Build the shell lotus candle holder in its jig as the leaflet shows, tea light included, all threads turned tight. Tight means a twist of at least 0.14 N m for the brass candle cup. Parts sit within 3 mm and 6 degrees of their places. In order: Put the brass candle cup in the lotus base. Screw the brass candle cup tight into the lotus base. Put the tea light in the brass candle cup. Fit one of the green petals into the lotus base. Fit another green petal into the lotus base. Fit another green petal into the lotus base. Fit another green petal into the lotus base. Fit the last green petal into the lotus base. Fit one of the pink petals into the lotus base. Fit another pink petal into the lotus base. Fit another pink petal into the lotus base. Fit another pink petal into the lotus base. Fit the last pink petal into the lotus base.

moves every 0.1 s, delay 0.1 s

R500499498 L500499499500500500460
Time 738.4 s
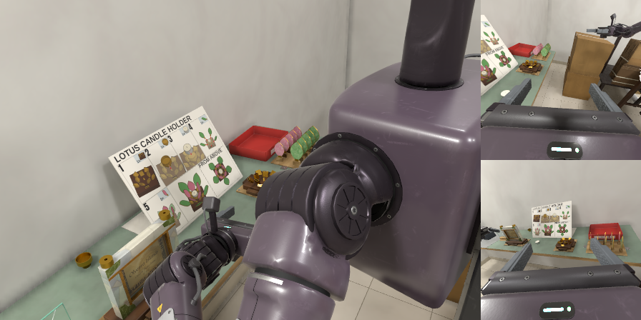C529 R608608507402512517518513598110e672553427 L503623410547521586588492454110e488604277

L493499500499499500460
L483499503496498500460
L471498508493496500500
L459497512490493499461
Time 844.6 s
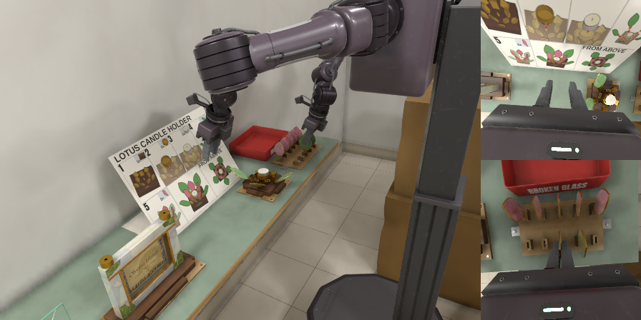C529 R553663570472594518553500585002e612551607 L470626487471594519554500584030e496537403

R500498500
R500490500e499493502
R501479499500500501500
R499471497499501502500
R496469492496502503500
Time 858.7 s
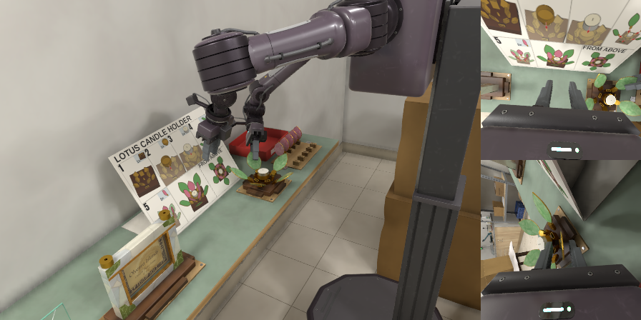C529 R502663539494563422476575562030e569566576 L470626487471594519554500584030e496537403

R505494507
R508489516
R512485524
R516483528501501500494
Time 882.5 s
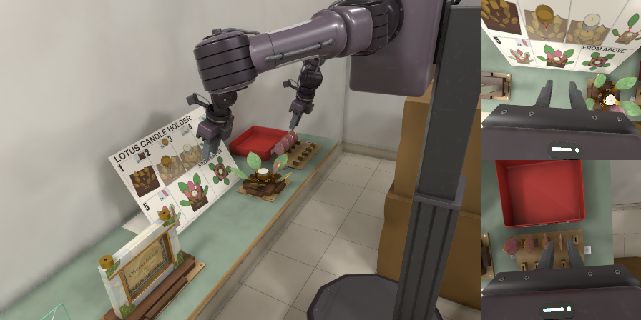C529 R543653588471594518553500585024e623551608 L470626487471594519554500584030e496538403

R500519499
R500520500e489506498
R501518500e490506498
R501513500
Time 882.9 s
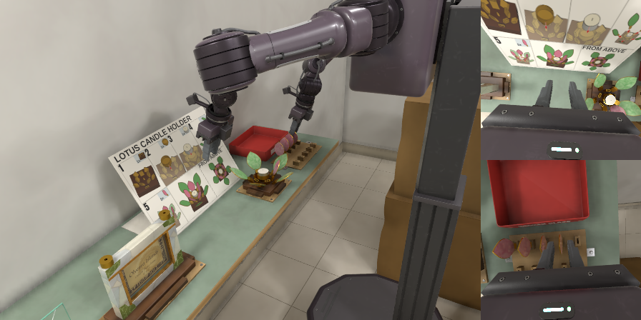C529 R543661588471594518553500585024e619554607 L470626487471594519554500584030e496538403

R501508499
R501503499
hold
hold
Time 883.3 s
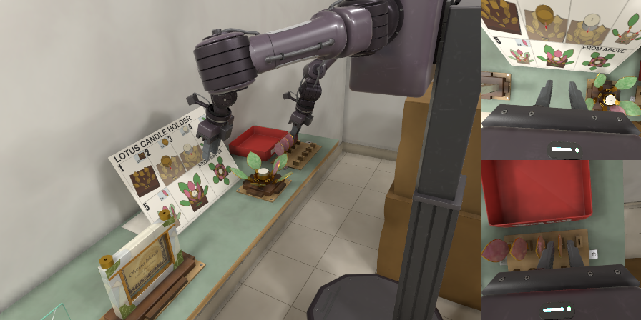C529 R543665588471594518553500585024e619555607 L470626487471594519554500584030e496538403

R500499500500500500476
hold
hold
hold
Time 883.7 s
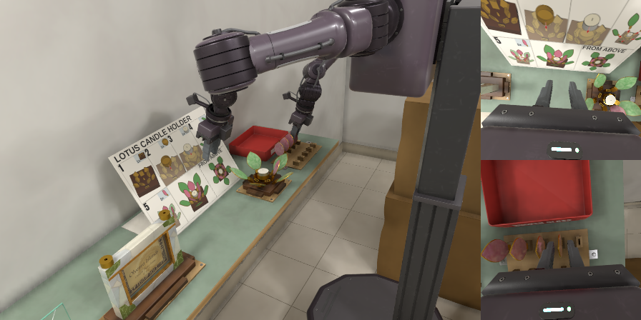C529 R543665588471594518553500585021e619555607 L470626487471594519554500584030e496538403

hold
hold
R501499499
R501491499
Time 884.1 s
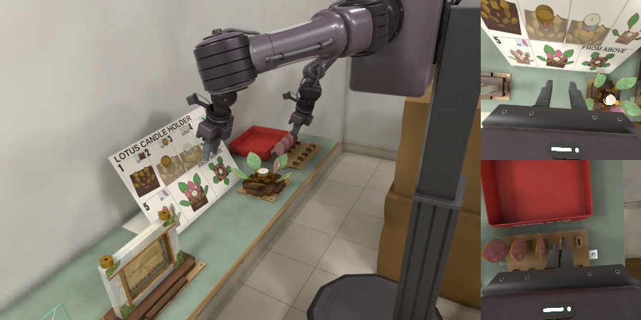C529 R543664588471594518553500585002e619555607 L470626487471594519554500584030e496538403

R501480499
R500470499
R501465499
R499463496500499500500
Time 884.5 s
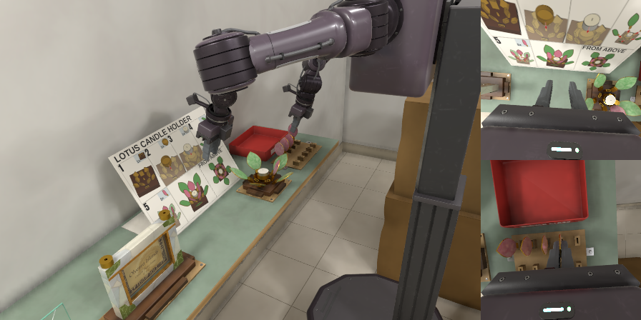C529 R542653588471594518553500585002e622551608 L470626487471594519554500584030e496538403

R497464492499499500500
R493466485497498501500
R488470476496496501500
R481481465495494502500e479497501
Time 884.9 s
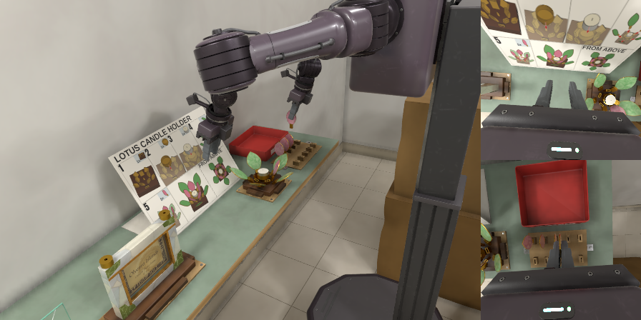C529 R539638581469594513550504587002e622547609 L470626487471594519554500584030e496538403

R476493456493493503500
R474502452492493504500
R475508452492493504500
R475511453492492504500
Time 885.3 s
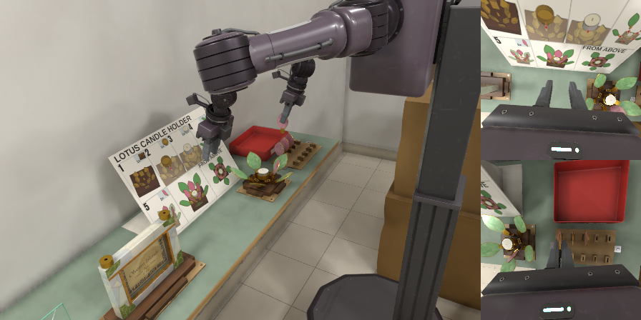C529 R528638561464593499540516590002e610551607 L470626487471594519554500584030e496538403

R475514453492492504500
R476517454492493504500e471517487
R477518457492493504500
R481518464493494503500
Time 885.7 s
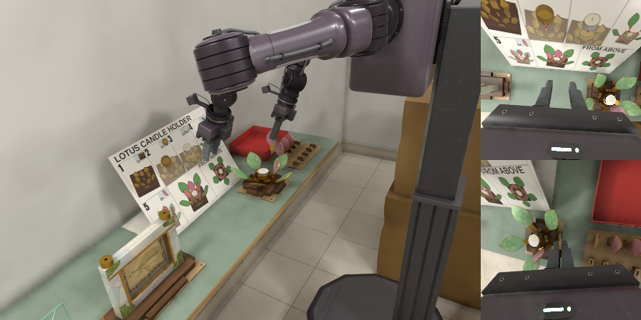C529 R517646541460590484528529591002e597558601 L470626487471594519554500584030e496538403

R486519473495496502500
R492518484497498502500
R498516492499499501500
R501510498
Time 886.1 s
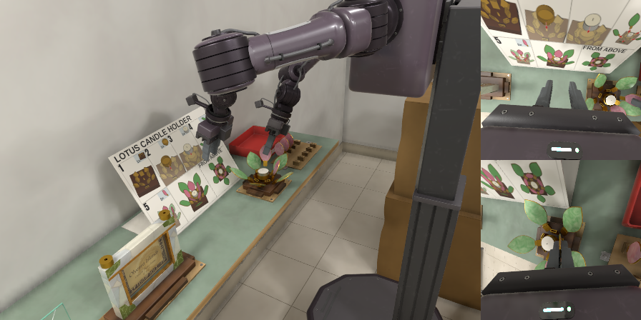C529 R512654533459588478524534591002e593564597 L470626487471594519554500584030e496538403

hold
hold
R501499500
hold
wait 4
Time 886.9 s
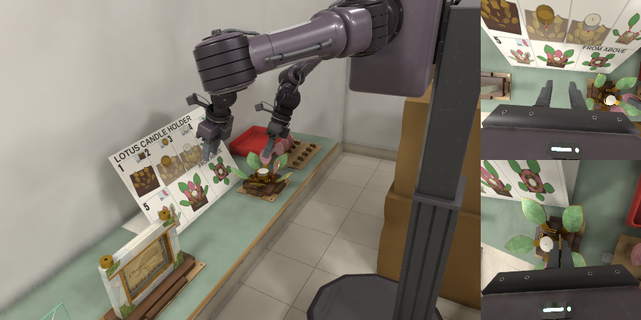C529 R512655533459588478524534591002e592565596 L470626487471594519554500584030e496538403

R502499501
hold
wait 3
R501501500
R501502499
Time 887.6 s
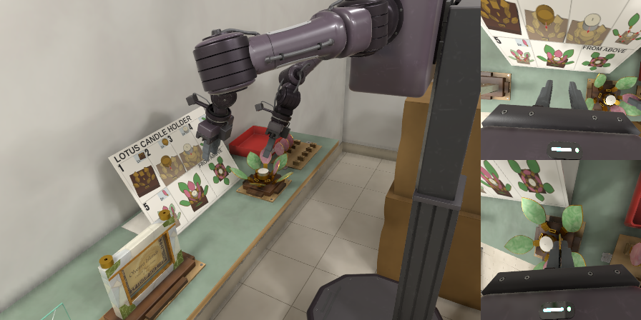C529 R512655533459588478524534591002e592565597 L470626487471594519554500584030e496538403

R501502499
R501503499
R501503498
R501504498
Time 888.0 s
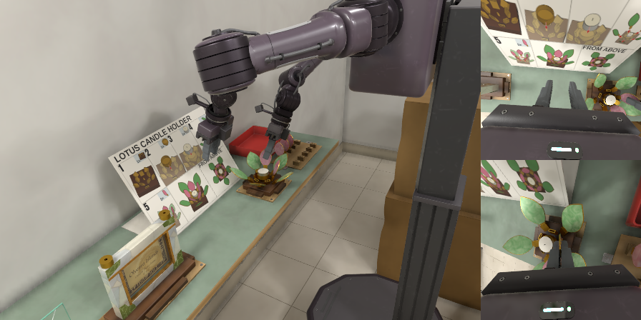C529 R512657532459588478524534591002e592566596 L470626487471594519554500584030e496538403

R501504499
R501504499
R501504498
R501505498
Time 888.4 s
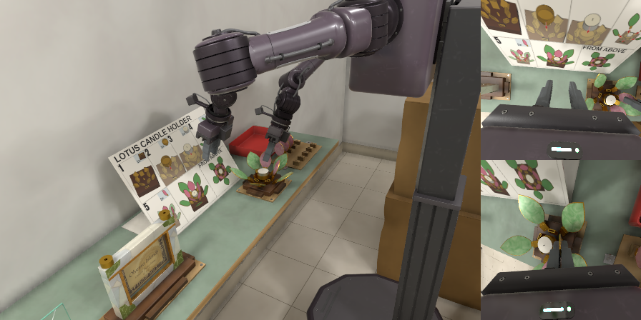C529 R512659532459588478524534591002e591567595 L470626487471594519554500584030e496538403

R501504498
R501504499500500501500
R501504499
R501503499
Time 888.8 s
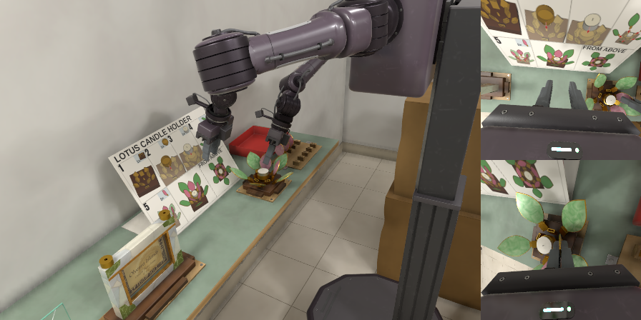C529 R512660531458588478524534591002e591568594 L470626487471594519554500584030e496538403

R501499500
hold
hold
hold
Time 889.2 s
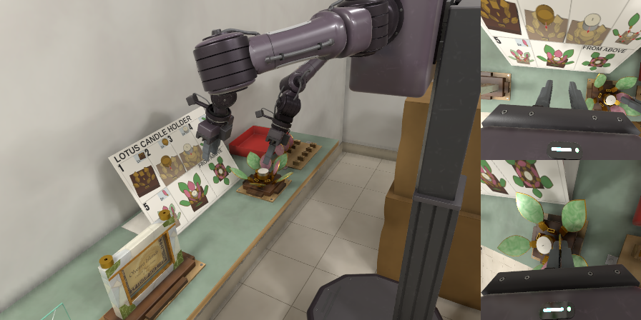C529 R512660531459588478524534591002e591568594 L470626487471594519554500584030e496538403

hold
hold
R502499500500500500522
hold
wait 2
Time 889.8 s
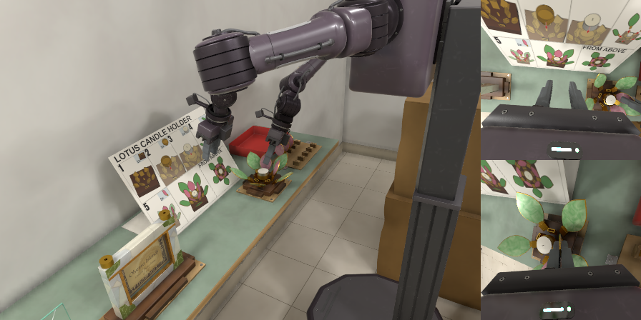C529 R512660531459588478524534591002e591568594 L470626487471594519554500584030e496538403

hold
hold
R503496502
R507488504
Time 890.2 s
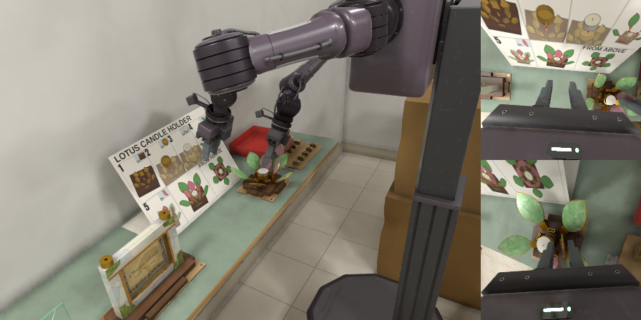C529 R512660531459588478524534591024e592567595 L470626487471594519554500584030e496538403

R511480508 L504501504500500499494
R515475513 L509504512500501498500
R519475522502502499500 L516508523499503495500
R522480534504505498500 L522512534499504492500
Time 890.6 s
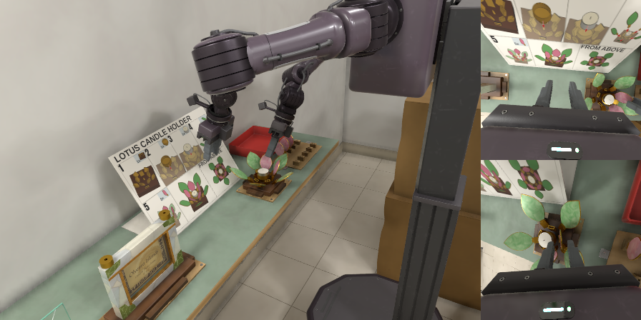C529 R517651536458588479524533591024e599562601 L472627491474595519555498584024e494539409

R524484543505507497500 L526515541499505491500
R524485546505508497500 L528516544499505491500
R524486546505508497500 L530516544499505491500
R525486546505508497500 L530515543500504493500e495511548
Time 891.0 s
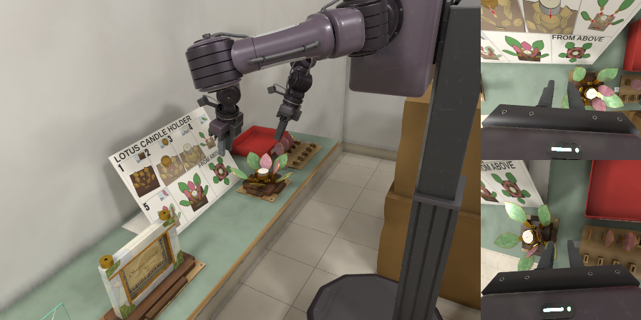C529 R527644554460591490535526590024e612554606 L483634509488598519560492580024e488544428

R525486545505508497500 L530513542500503495500e498509547
R525486545506508497500 L531512540500502497500e502512547
R525488545506508497500 L533512540e505513546
R524488546506508497500 L533510540501499501500e508511546
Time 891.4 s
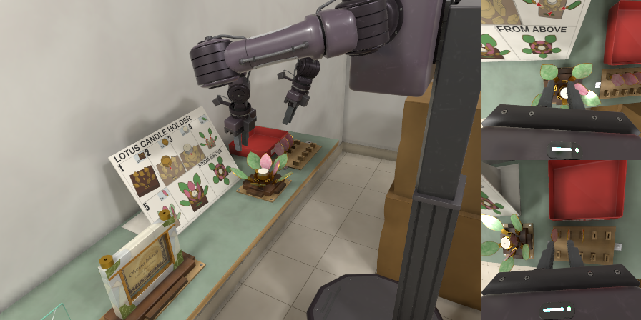C529 R537638575464593502547517587024e626547609 L496641528496598518562488577024e489549448

R524489546506508497500 L533509539501498504500
R524489546506508497500 L534508537501497507500
R525490544505508497500 L534507536501495509500
R523490542505508497500 L535506536501494510500
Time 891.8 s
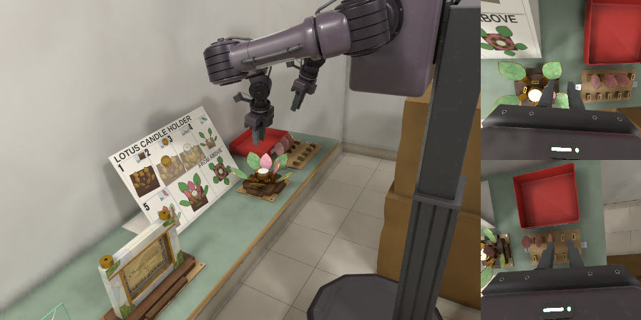C529 R548634596469594514558507581024e638542608 L511645545488598519560492579024e496553469

R520491536505506497500 L534506534501495509500
R514493526504504498500 L529508530501496508500
R508496514502503499500 L522512522501497507500
R502498504 L514513512501498505500
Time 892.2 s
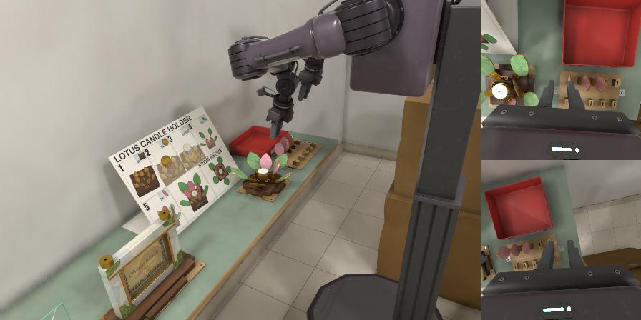C529 R556631610473594522565501576024e644540606 L525649560474595518555499584024e509558487

L507511505501499502500
hold
L500501499
hold
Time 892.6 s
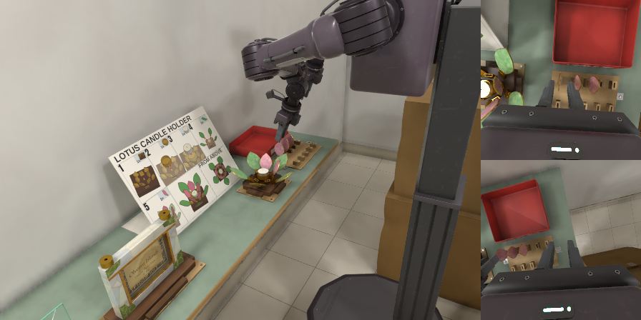C529 R556630611474594522565501576024e644540606 L527653563471594518553500585024e512560490

hold
hold
hold
hold
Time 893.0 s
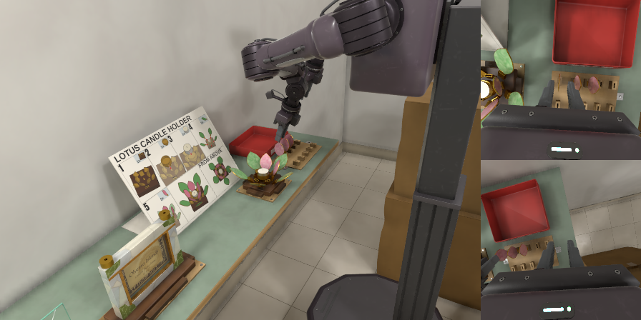C529 R556631611474594522565501576024e644540606 L527653563471594518554500584024e512560490

hold
R500499497 L500499497
R499499497
hold
hold
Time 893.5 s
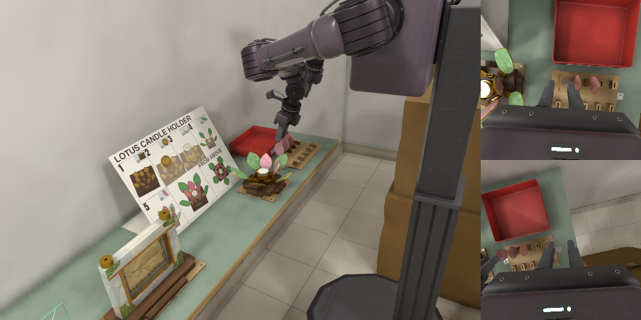C529 R555631610474594522565501576024e643540606 L527653563471594519554500584024e512560489

L499500499
L499506499
L500514498
L501519498
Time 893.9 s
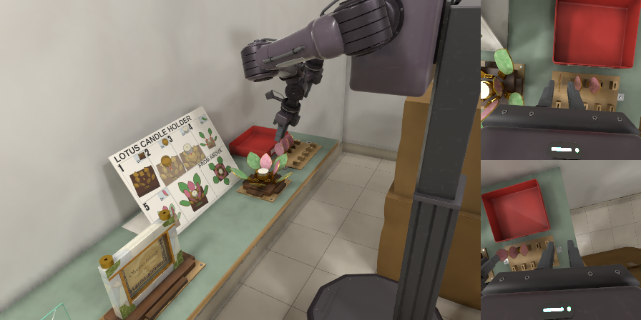C529 R555631610474594522565501576024e643540606 L527655563471594518554500584024e513561489

L500521499
L501518499
L500513499
L500507499
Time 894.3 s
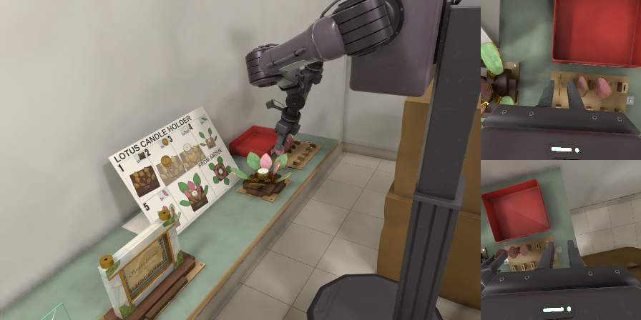C529 R555631610474594522565501576024e643540606 L527663563471594518554500584024e516565490

L500503498
hold
hold
L501499499500500500476
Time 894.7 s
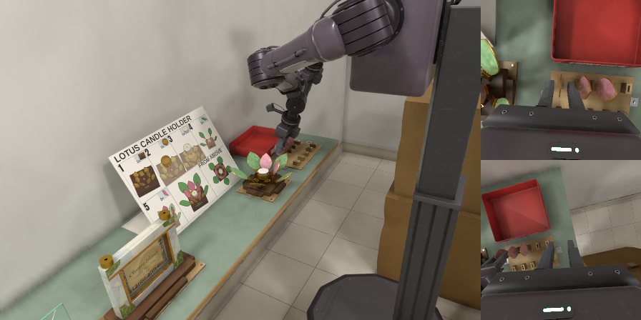C529 R555630610474594522565501576024e643540606 L527665563471594518554500584024e516565490

hold
hold
L500499498
hold
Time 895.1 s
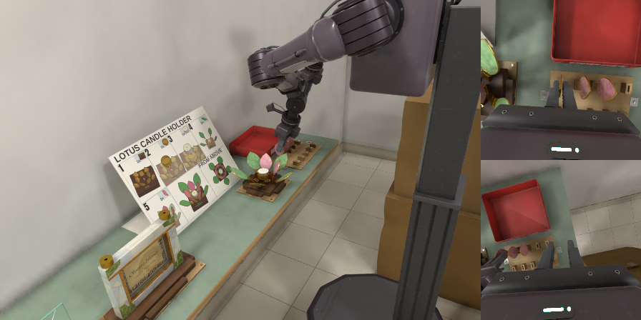C529 R555631610474594522565501576024e643540606 L527665563471594518554500584003e516565490

hold
L500497498
L500489498
L500480498
L500471498
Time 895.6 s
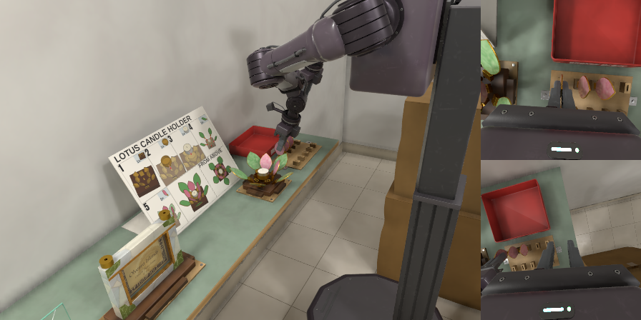C529 R555631610474594522565501576024e643540606 L527662563471594518554500584002e514563489

L499466497
L497465492501501499500
L493466486502502498500
L488470476503504497500e470481472
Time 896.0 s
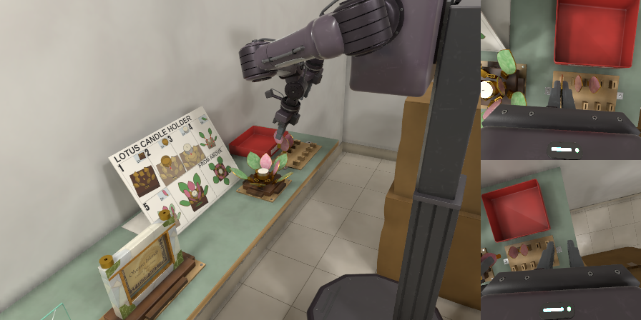C529 R555631611474594522565501576024e643540606 L526648561472594520555498584002e507557485

L483474468505505496500e466483459
L479480462506507495500
L478485458506508494500
L478490457506508494500
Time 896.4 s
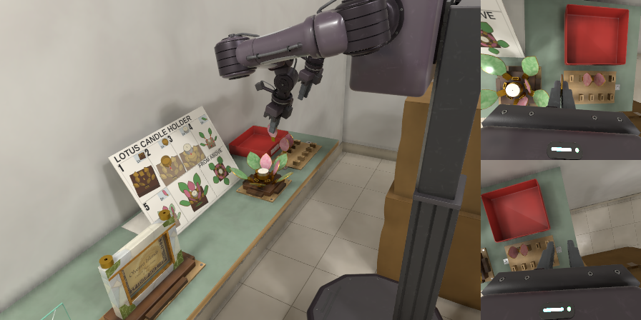C529 R555631610474594522565501576024e643540606 L518638547480594529561489578002e492551461

L477495457506507495500
L477501457506508495500
R501499499 L478506458506508494500
L479512460506507494500
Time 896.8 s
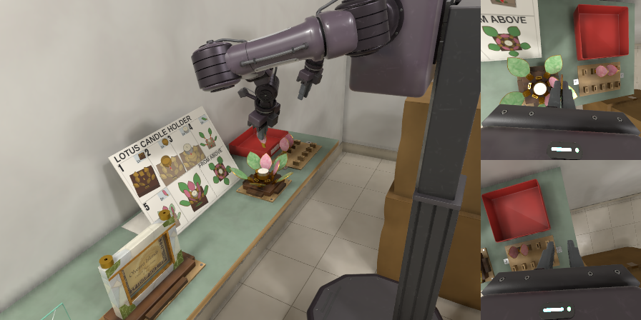C529 R555630610474594522565501576024e644540606 L508636528492592539569477569002e489548430

L480516464506507496500
L485519472504505497500e508499470
L491521482502503498500
L495523490501502499500
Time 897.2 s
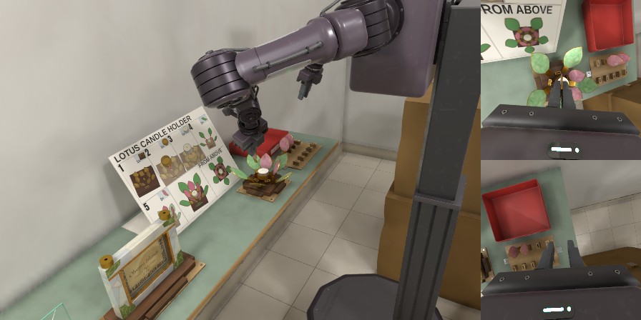C529 R555630610474594522565501576024e643540606 L500644514502589546572467561002e493548415

L498524494501501499500
L500521498
L501517499
L501509498
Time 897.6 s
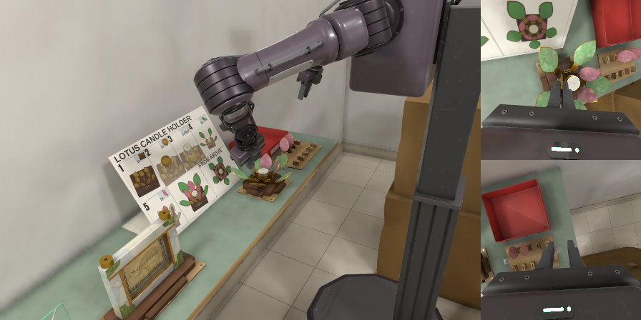C529 R555630610474594522565501576024e643540606 L499654513504588547573466559002e493553416

hold
L501499499
hold
hold
hold
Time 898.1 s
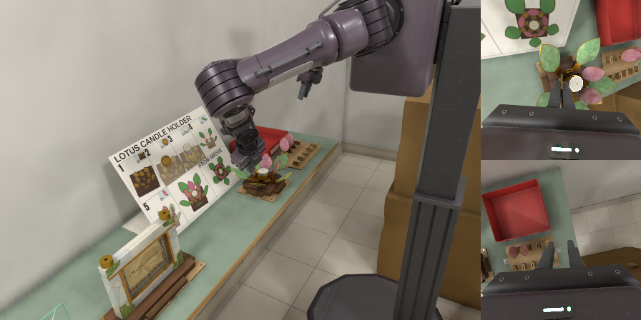C529 R555630610474594522565501576024e643540606 L499655513503588547573466559002e493553416

hold
L501500500
hold
hold
L500499499
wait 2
L501500499
L501501499
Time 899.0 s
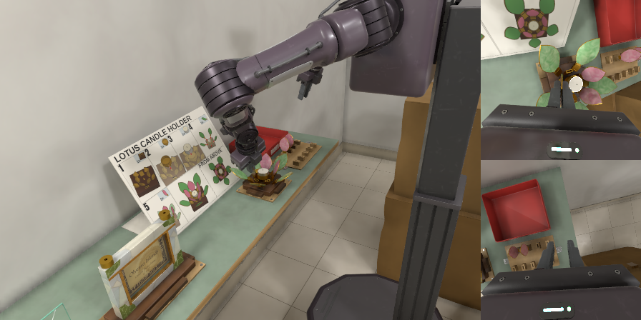C529 R555630610474594522565501576024e643540606 L499655513503588547573466559002e493553416

L502502499
L502503499
L502503500
L502503500
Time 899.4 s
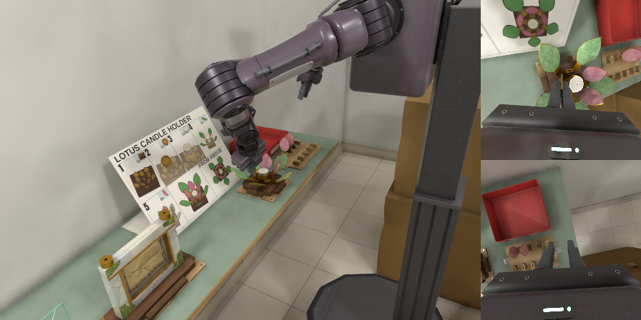C529 R555630610474594522565501576024e643540606 L500657513503588547573466559002e493554417

L502504500
L501505500
L501505500
L502504500
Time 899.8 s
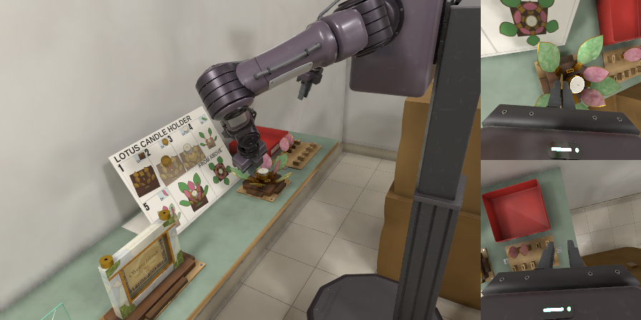C529 R555630610474594522565501576024e643540606 L500659514503588547573466559002e493555418

L502504500
L502504500
L502504500
L502503500
